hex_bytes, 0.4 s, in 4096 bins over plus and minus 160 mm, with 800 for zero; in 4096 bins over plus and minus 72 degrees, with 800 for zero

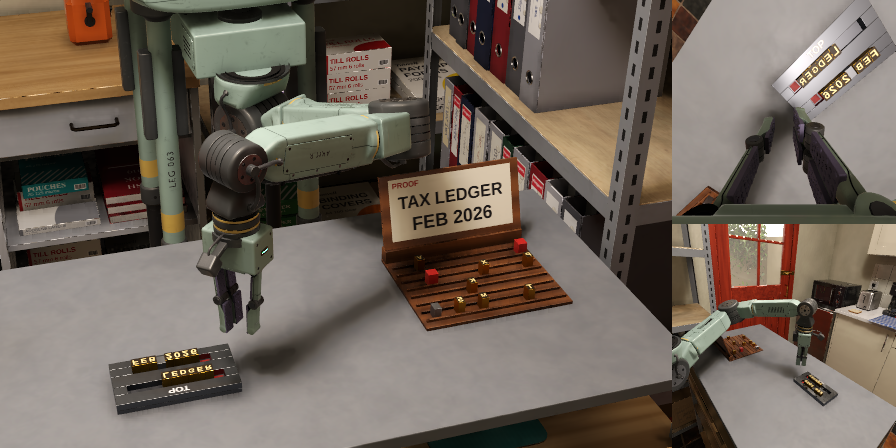R -131 902 1257, 1 100 -3, -89 2 46, 23. Base. Camera 998, 0 51 86, 100 0 0

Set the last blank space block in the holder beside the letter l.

5635BD7B37FC7F548CCDF800800800
